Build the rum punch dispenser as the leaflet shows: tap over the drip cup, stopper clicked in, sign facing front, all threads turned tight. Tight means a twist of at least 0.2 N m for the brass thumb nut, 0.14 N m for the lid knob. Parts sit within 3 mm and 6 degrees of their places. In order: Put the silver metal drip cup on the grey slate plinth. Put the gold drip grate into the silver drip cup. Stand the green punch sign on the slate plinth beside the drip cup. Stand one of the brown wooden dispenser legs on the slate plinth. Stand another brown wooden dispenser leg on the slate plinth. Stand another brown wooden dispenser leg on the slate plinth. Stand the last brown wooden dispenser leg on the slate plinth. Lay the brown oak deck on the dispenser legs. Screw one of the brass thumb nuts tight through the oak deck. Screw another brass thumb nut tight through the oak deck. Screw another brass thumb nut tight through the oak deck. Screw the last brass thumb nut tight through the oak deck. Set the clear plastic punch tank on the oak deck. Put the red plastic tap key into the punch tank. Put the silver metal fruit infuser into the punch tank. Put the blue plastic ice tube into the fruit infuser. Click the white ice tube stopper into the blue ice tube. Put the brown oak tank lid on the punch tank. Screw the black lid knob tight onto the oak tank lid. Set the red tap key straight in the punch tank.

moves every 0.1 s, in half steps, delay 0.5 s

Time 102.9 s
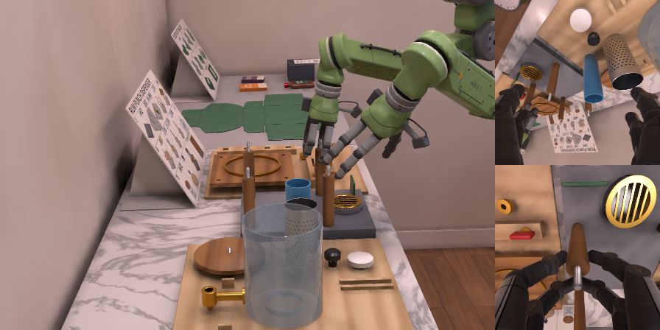C520 R535639647479598501501501400024t519481647i518521647m482507643r482493643e613593685 L550612564460582541429500430126t518574646i518426647m482426647r482574646e630590584

R502462501t500483500i500517500m500525503r500474503
R502448501t500483500i500519500m500525502r500475502
R501442503501500498500t500482500i500519500m500523501r500477501
R501446504t500482499i500519499m500521500r500479500
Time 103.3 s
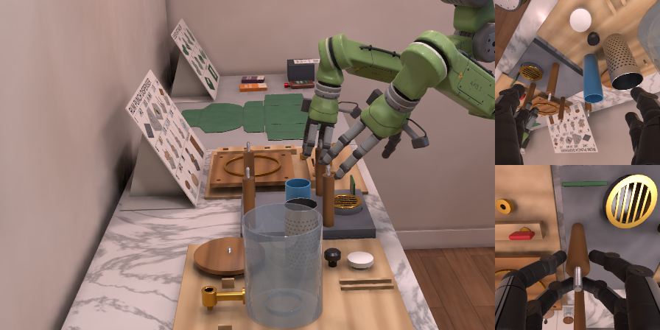C520 R535639647479598501501501400030t519478647i518523647m482511643r482489643e613594685 L550612564460582541429500430126t518574646i518426647m482426647r482574646e630590584

R491460514499502496500t500482500i500519500m500520500r500480500
R480476525500502494500t500485500i500519500m500519500r500481500
R466496541501500492500t500482500i500518500m500519500r500481500
R453512553499500491500t500486500m500515500r500485500
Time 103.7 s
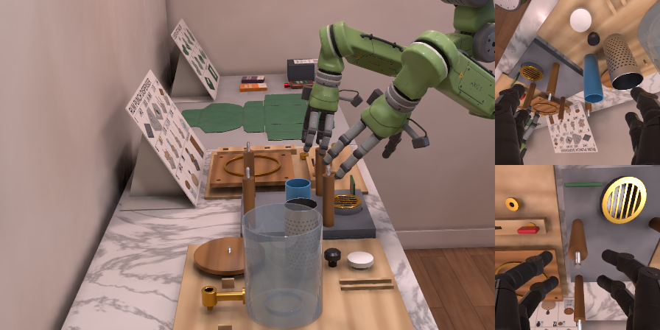C520 R535629647479598501501501400072t519456647i518544647m482541647r482459647e612589685 L550612564460582541429500430126t518574646i518426647m482426647r482574646e630590584

R443528564499500491500t500492500
R436538572499500491500m500503500r500497500
R434542576498500493500
R434542578500500494500
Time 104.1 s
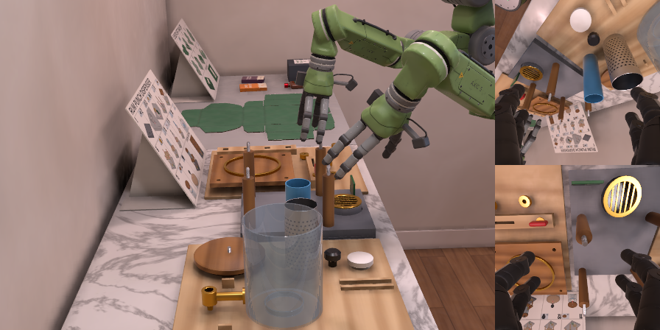C520 R529624653484599501500501400124t519431647i518571647m482568647r482431647e607585684 L550612564460582541429500430126t518574646i518426647m482426647r482574646e630590584

R435540574500500494500
R439534569500500494500
R447528564499500496500
R455524554501502496500
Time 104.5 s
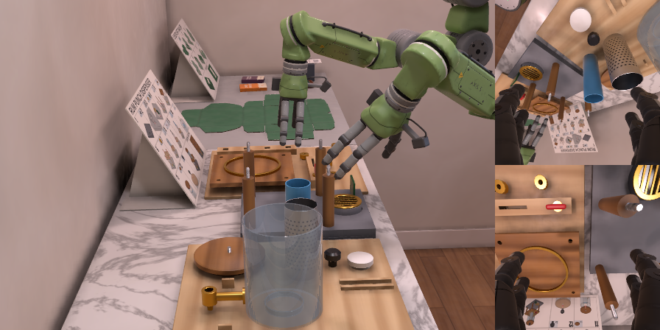C520 R515633668491600500500500400126t519426647i518574647m482574647r482426647e596586687 L550612564460582541429500430126t518574646i518426647m482426647r482574646e630590584

R464518542501502496500
R471512532501500498500
R482508521
R491504514500500500500
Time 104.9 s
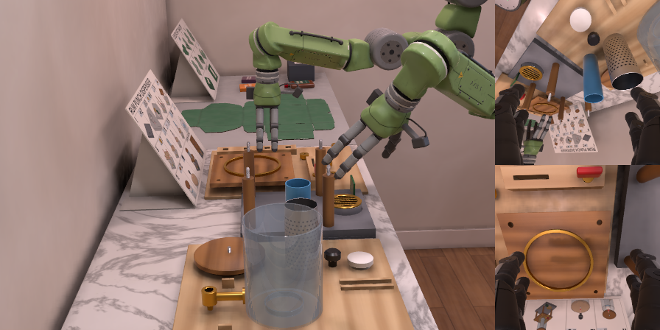C520 R504639681497600500500500400126t519426647i518574647m482574647r482426647e582584692 L550612564460582540429500430126t518574646i518426647m482426647r482574646e630590584

hold
hold
hold
hold
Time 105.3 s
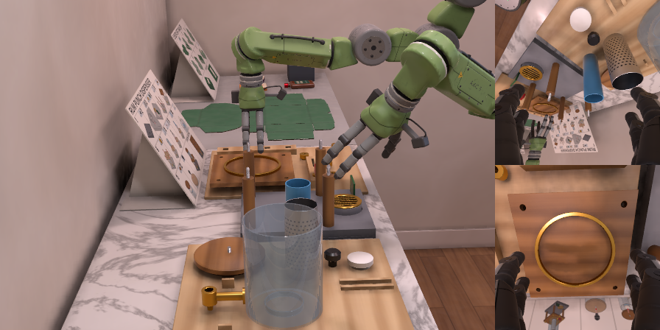C520 R497642688500600500500500400126t519426647i518574647m482574647r482426647e575582695 L550612564460582540429500430126t518574646i518426647m482426647r482574646e631590584

hold
R503500499
hold
hold
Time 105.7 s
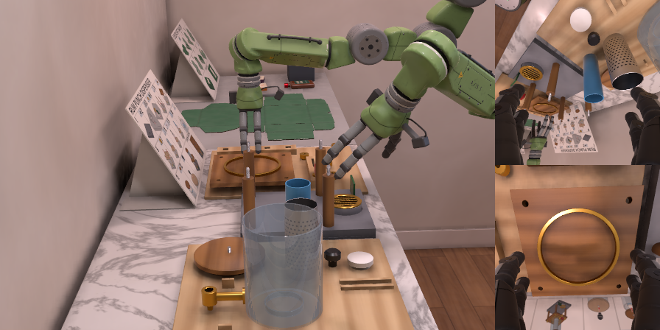C520 R497643689500600500500500400126t519426647i518574647m482574647r482426647e574582695 L550612564460582541429500430126t518574646i518426647m482426647r482574646e631590584

hold
Rt500498499i500502499m500502499r500499499
Rt500491494i500509495m500509495r500491495
Rt500482488i500519489m500519489r500481489
Rt500477483i500524484m500524484r500476484
Rt500482486i500520486m500520486r500480486
Rt500490491
hold
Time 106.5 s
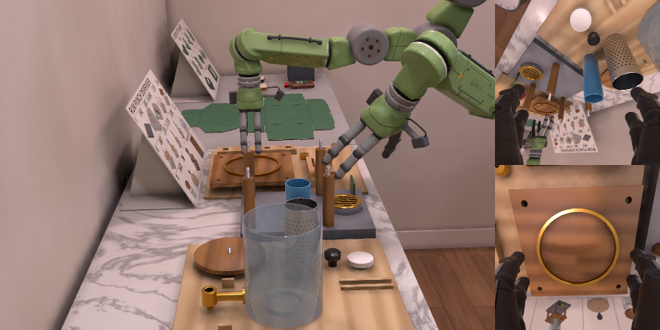C520 R497643689500600500500500400126t519425646i518575646m482575646r482425647e574582695 L550612564460582541429500430126t518574646i518426647m482426647r482574646e630590584

hold
Ri500502499m500501499r500499499
R502502501t500505505i500494504m500494504r500505503e496490499
R502508501i500494503
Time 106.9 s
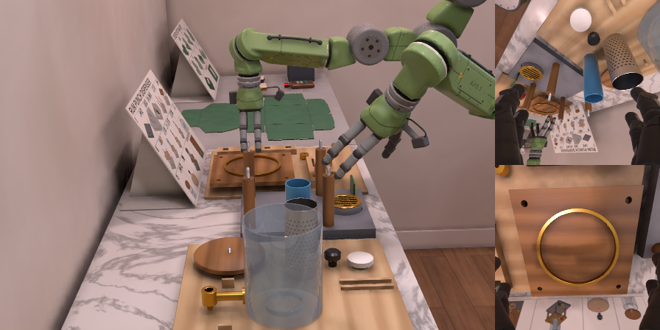C520 R497643689500600500500500400126t519401629i518599631m482599631r482401631e574582695 L550612564460582541429500430126t518574646i518426647m482426647r482574646e630590584

R502520501t500505504i500495503m500494504r500506504
R504536501t500505504i500495502m500495503r500506503
R502546501t500505503i500497502m500497502r500503502
R503552499t500509506i500490507m500491506r500509506
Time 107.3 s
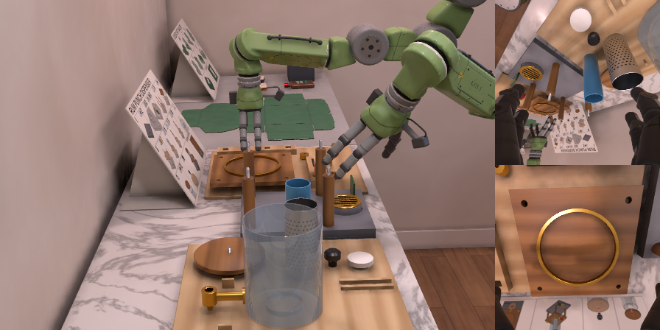C520 R497643689500600500500500400126t519400628i518601630m482600630r482399630e574581695 L550612564460582541429500430126t518574646i518426647m482426647r482574646e631590584

R504548501t500501501i500498501m500499500r500501501
R504538501t500505503i500491505m500493504r500509505
R502526501t500497498i500503498m500502498r500498498
R502516501i500504497
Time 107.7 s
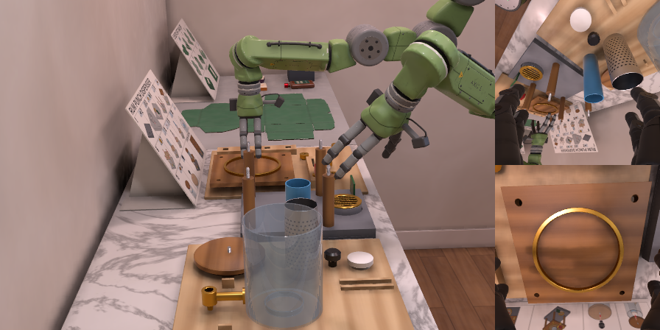C520 R496652689500600500500500400126t519408634i518593634m482593635r482407634e574584695 L550612564460582541429500430126t518574646i518426647m482426647r482574646e631590584

R502508501
hold
Rm500501499
hold
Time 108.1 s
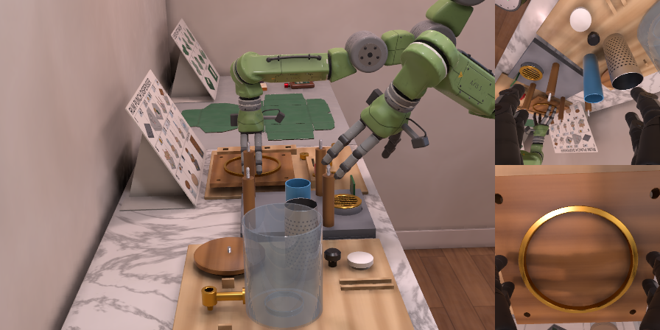C520 R497659689500600500500500400126t519412637i518587638m482588637r482413638e573587695 L550612564460582541429500430126t518574646i518426647m482426647r482574646e631590584

hold
Rt500505504i500495504m500495504r500505504
hold
Rr500505504
Rt500504503i500495504m500495504r500506504
Rt500504503i500495503m500495503r500506504
Rt500505503i500495504m500494504r500506504
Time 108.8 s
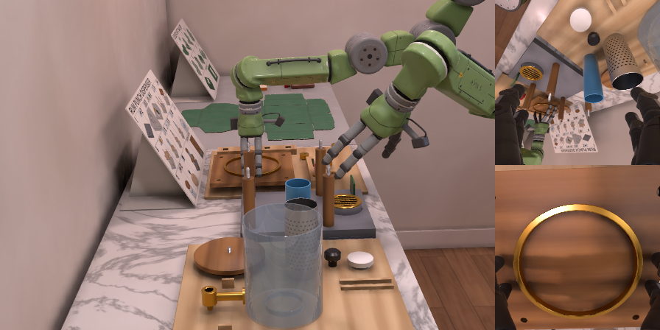C520 R496660689500600500500500400126t519408635i518592635m482592635r482408635e573588695 L550612564460582541429500430126t518574646i518426647m482426647r482574646e631590584

Rt500505503i500494504m500494504r500506504
Rt500505503r500507504
Ri500493504m500499500r500508504
R504504501t500504503i500498501r500508504
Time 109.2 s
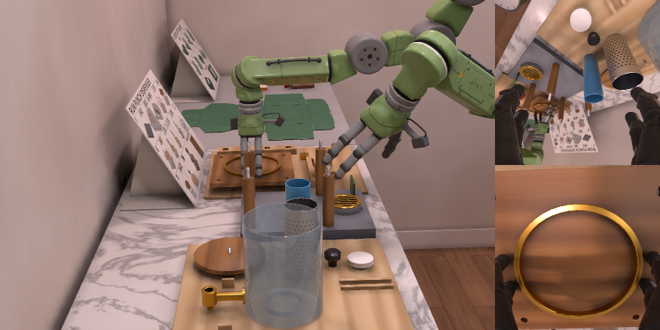C520 R496660689500600500500500400126t519414639i518586639m482586639r482414639e573588695 L550612564460582541429500430126t518574646i518426647m482426647r482574646e631590584

Rt500504503
Rt500505502r500502501
Rt500506503
Rt500504501i500491504m500495502r500508503
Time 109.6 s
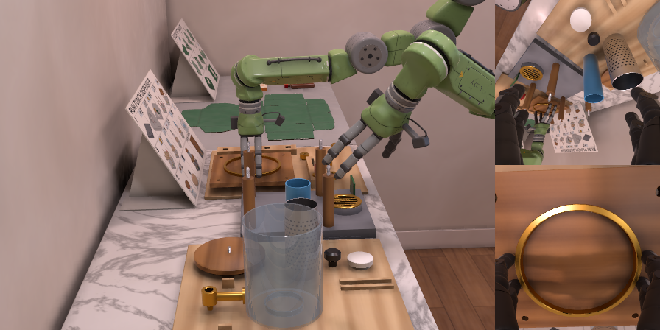C520 R496660689500600500500500400126t519418642i518583642m482583642r482418643e573588695 L550612564460582541429500430126t518574646i518426647m482426647r482574646e631590584

Rt500511504i500480508m500484507r500519507
Rt500517505i500470509m500475508r500528508
R504502501t500518505i500469509m500474508r500530508
R504498501t500518506i500471509 L501498503
R504488501m500476508
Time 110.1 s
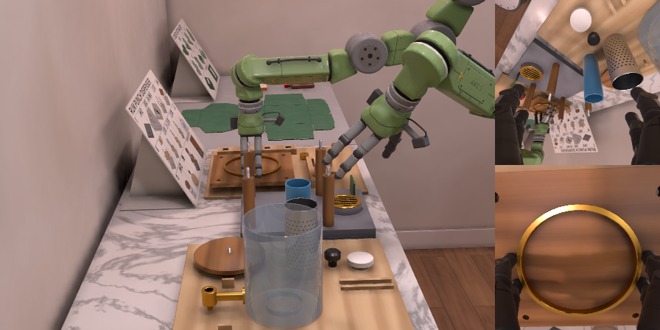C520 R496659689500600501500501400126t519421644i518581643m482581642r482421644e573588694 L550612564460582541429500430126t518574646i518426647m482426647r482574646e631590584

R504476501
R502464501
R502458501
R504460501
R504470501
R503482499
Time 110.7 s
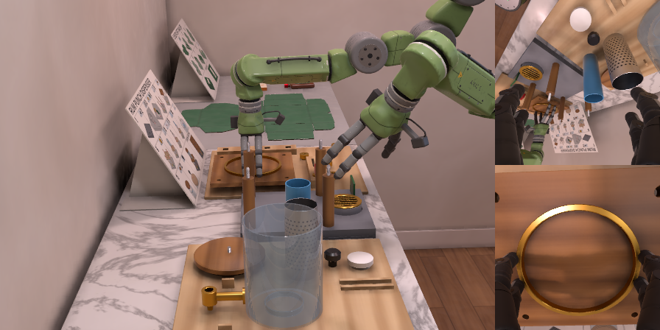C520 R497658689500600500500500400126t519422644i518581643m482581642r482422644e574587695 L549612565460582541429500430126t518574646i518426647m482426647r482574646e631590584

hold
hold
hold
R504496501
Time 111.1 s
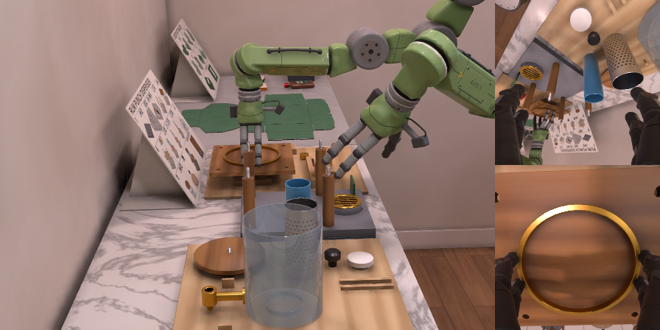C520 R497651689500600500500500400126t519422644i518581643m482581642r482422644e574584695 L550611565460582541429500430126t518574646i518426647m482426647r482574646e631590584

R506492500
R508484495
R513468488
R521448484
